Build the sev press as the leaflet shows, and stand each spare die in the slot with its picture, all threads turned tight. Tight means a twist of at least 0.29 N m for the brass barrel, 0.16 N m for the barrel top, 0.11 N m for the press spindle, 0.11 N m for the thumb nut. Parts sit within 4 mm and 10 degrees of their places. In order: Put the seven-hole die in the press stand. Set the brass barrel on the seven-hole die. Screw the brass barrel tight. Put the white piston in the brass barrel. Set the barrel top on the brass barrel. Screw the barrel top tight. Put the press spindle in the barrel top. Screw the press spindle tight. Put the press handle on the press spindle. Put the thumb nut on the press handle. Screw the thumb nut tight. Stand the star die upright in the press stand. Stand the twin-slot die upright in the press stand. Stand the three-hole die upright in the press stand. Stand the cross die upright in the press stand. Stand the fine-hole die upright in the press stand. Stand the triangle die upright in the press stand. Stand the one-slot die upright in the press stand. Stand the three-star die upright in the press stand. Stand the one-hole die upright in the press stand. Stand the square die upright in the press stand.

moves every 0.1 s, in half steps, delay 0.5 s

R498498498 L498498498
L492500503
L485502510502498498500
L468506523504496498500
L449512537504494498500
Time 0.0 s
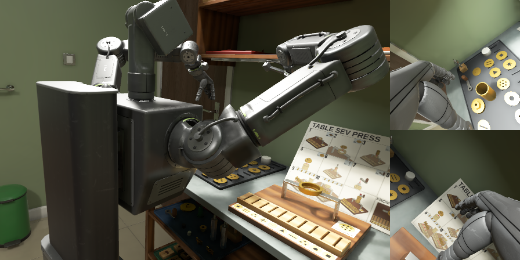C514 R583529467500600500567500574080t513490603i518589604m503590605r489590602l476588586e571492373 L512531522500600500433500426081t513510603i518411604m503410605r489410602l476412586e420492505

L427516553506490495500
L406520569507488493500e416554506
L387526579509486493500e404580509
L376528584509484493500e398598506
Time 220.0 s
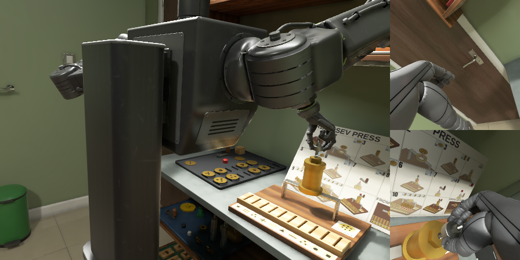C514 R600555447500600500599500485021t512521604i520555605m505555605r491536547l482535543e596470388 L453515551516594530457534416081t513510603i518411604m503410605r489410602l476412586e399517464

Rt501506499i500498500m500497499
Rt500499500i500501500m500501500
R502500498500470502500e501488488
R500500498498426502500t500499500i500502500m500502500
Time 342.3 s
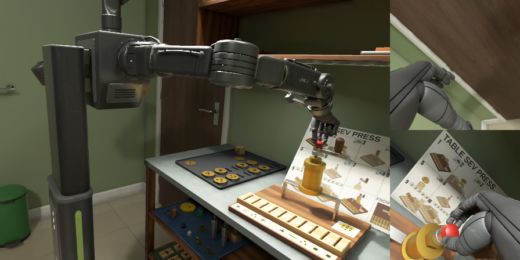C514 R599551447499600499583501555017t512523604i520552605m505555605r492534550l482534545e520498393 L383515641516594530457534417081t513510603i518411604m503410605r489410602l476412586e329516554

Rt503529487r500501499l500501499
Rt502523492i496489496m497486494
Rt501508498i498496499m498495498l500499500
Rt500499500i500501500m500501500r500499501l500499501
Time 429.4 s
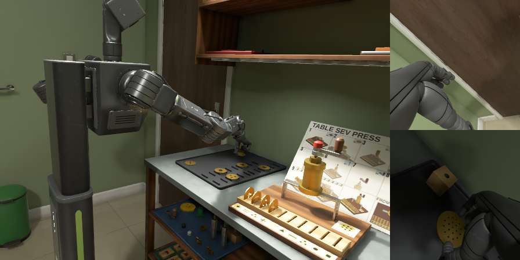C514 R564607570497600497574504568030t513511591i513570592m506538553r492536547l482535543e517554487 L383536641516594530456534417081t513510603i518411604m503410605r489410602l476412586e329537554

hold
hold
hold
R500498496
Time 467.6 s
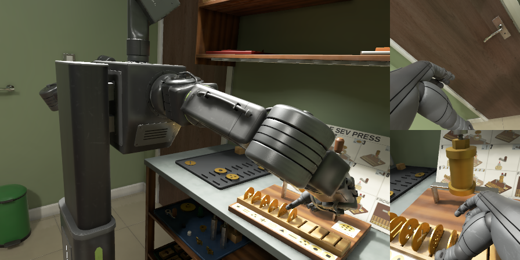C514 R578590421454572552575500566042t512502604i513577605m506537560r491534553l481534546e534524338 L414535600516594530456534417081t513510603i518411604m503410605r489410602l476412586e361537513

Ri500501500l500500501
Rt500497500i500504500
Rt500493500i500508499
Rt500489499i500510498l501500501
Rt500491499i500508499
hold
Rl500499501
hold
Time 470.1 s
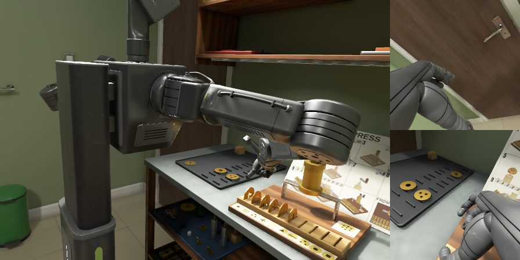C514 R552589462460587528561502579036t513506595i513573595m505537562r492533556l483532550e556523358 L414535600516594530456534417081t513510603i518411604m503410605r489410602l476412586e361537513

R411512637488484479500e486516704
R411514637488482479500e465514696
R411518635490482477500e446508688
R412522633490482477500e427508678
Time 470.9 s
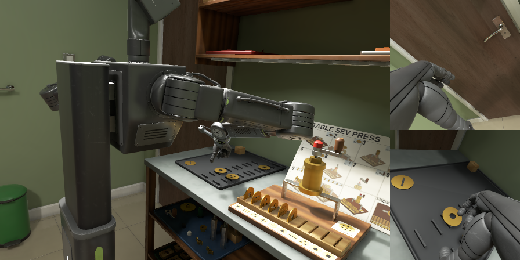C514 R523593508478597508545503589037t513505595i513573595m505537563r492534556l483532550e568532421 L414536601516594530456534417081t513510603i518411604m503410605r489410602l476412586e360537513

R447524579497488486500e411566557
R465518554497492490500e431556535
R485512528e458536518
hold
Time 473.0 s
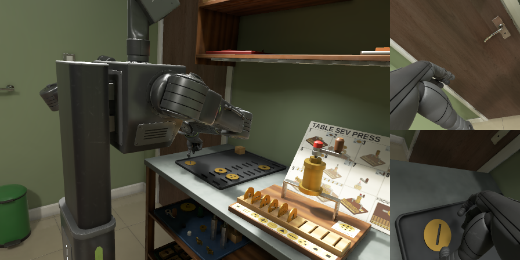C514 R500603545499600496530504595037t513505595i513573595m505537563r492534556l483532550e537544462 L414536601516594530456534417081t513510603i518411604m503410605r489410602l476412586e360537513

R500528498e483532492
R500518498e485524493
Re489516495
hold
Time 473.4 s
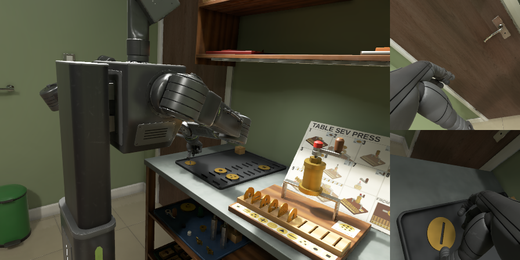C514 R500607545499600496530504595037t513505595i513573595m505537563r492534556l483532550e535550461 L414536601516594530456534417081t513510603i518411604m503410605r489410602l476412586e360537513

Ri500500502
hold
hold
Rt500505496i501495497
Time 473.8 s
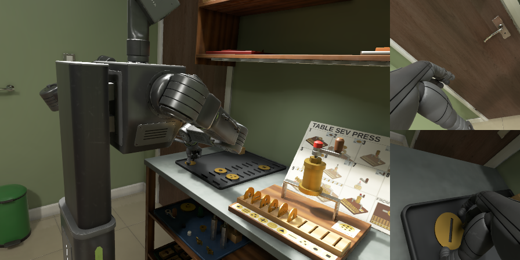C514 R500613545499600497530504595037t513505595i512573594m505537563r492534556l483532550e533556459 L414535600516594530456534417081t513510603i518411604m503410605r489410602l476412586e360537513

hold
hold
Rt500503499i500496500
Rt500502500i500498500r500500499
Rt500504500i500496500m500500498r500500498l500500498
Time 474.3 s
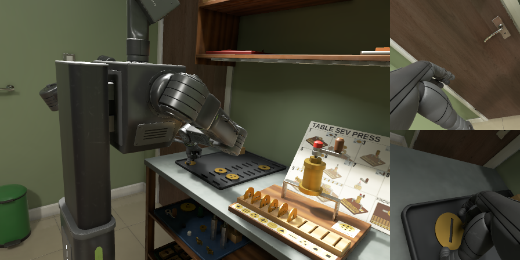C514 R500613545499600497530503595037t513505595i512572595m505537563r492534556l483532550e532557459 L414536600516594530456534417081t513510603i518411604m503410605r489410602l476412586e360537513

Rm500500497r500500497
Rl500500498
Rt500504499i500496499m500500497r500500498l500500498
Rr500500498
Rt500505499i500495499m500500497l500501498
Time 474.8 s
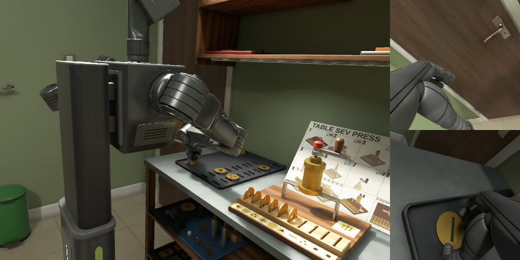C514 R500614545499600497530504595031t513509592i513569591m505537563r492534556l483532550e532557459 L414536600516594530456534417081t513510603i518411604m503410605r489410602l476412586e360537513

hold
Rt500506499i501494499m500500498r500501498l500501498
R500498498
R500496498t500507499i501493499m500500498r500500498l500501498
R500490498m500500498r500500498
R500484498
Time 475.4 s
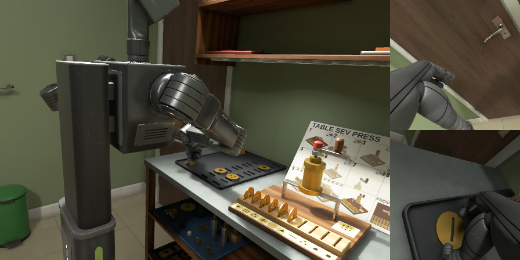C514 R500614545499600496530504595030t513510592i513569591m505537557r492534552l482533546e532557459 L414536601516594530456534417081t513510603i518411604m503410605r489410602l476412586e360537513

R500476496
R500470496m500501499r500501499l500501499
R500470496t501507498i501494499
R500476498i501495500m500501499
R500484498t501500500i500497502m500499509r500499508l501497507
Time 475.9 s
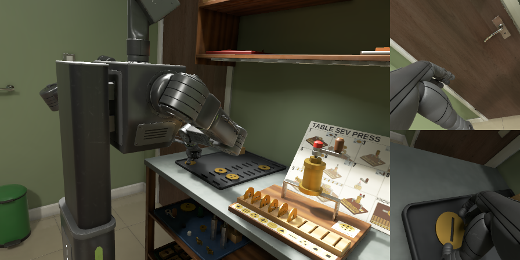C514 R500613545499600496530504595030t513510592i513569591m505537554r492534549l482535544e532557459 L414536601516594530456534417081t513510603i518411604m503410605r489410602l476412586e360537513

Rt501500501i500497502
Rt500502501i500496501
Rt500504500i500495500l500500502
Rt500504500i500495500
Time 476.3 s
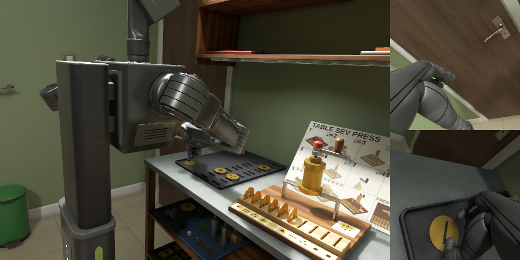C514 R500609545499600496530504595018t513518590i514560590m505538553r492535548l482535543e533555459 L414536601516594530456534417081t513510603i518411604m503410605r489410602l476412586e360537513

Rt501504500i501495500
Rt500496500i499507500
R500492496t499489501i498514500
R500486496t498486502i498519502
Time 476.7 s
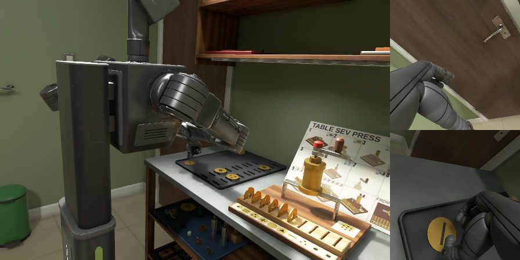C514 R500607545499600496530504595013t514520591i514556592m505537562r492534556l482532550e534554459 L414536601516594530456534417081t513510603i518411604m503410605r489410602l476412586e360537513

R502480496t499487504i499514504
R502478496t499492503
R500480498i500503501
R500484498
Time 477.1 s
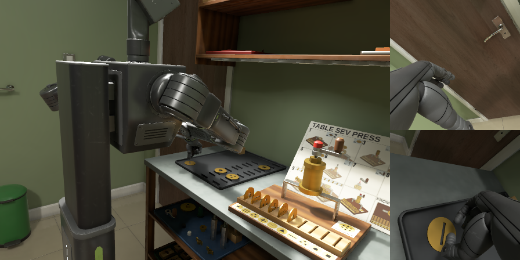C514 R500607545499600496530504595012t514521591i514556592m505537562r492534556l482533550e534554459 L414536601516594530456534417081t513510603i518411604m503410605r489410602l476412586e360537513

hold
hold
hold
R500498496502496500500
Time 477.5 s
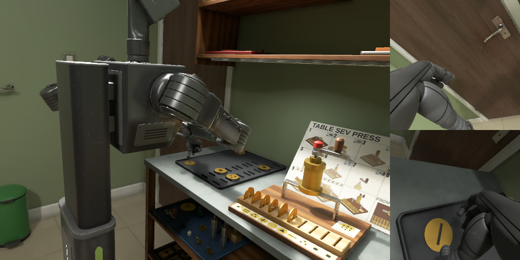C514 R500604545499600496530504595035t513507595i513573596m505537562r492534556l482533550e534554459 L414536601516594530456534417081t513510603i518411604m503410605r489410602l476412586e360537513

R498496496502490500500
R498496496500486500500
R498498496500484500500
R498498496500484500500
R498498496500486500500
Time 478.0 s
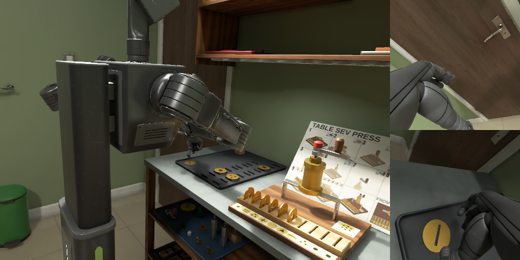C514 R500603545499600496530504595036t512506595i513573595m505537562r492534556l482533550e535553459 L414536601516594530456534417081t513510603i518411604m503410605r489410602l476412586e360537513

hold
hold
hold
hold
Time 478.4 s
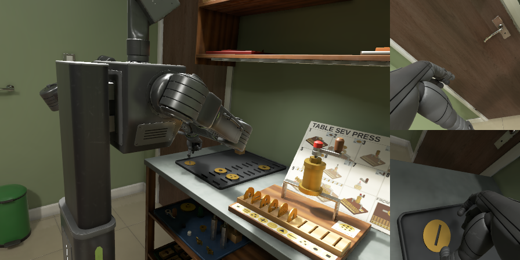C514 R500603545499600497524504597036t512506595i513573595m505537562r492534556l482533550e536553459 L414536601516594530456534417081t513510603i518411604m503410605r489410602l476412586e360537513

R500508496
R500518496
R500534496
R500544498
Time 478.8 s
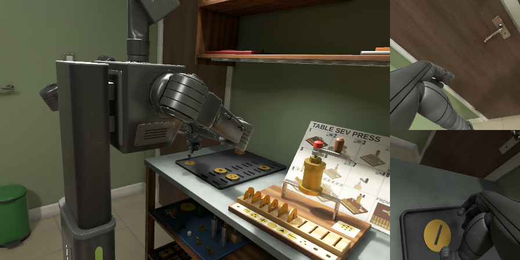C514 R500603545499600496518504598036t512506595i513573595m505537562r492534556l482533550e537552459 L414536601516594530456534417081t513510603i518411604m503410605r489410602l476412586e360537513

R500546498
R500542498
R500528498502498500500
R500518498
R500508496
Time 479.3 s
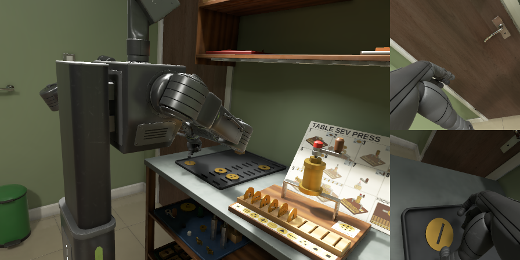C514 R500605544499600496518504598036t512506595i513573595m505537562r492534556l482533550e536553458 L414536601516594530456534417081t513510603i518411604m503410605r489410602l476412586e360537513

hold
Ri500500502
hold
hold
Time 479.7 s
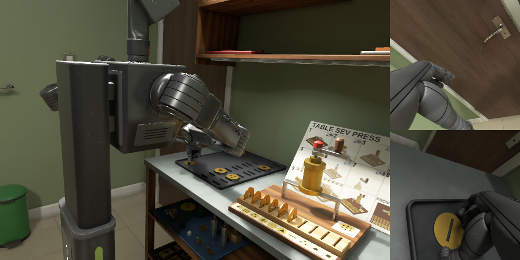C514 R500613545499600496518504598036t512506595i513573595m505537562r492534556l482533550e534557458 L414536601516594530456534417081t513510603i518411604m503410605r489410602l476412586e360537513

Rt501504496i501494497
hold
Rt500504497
Rt500503499i500501500
Ri500498500r500500499l500500499
Rt500504500i500496500m500500498r500500498l500500498
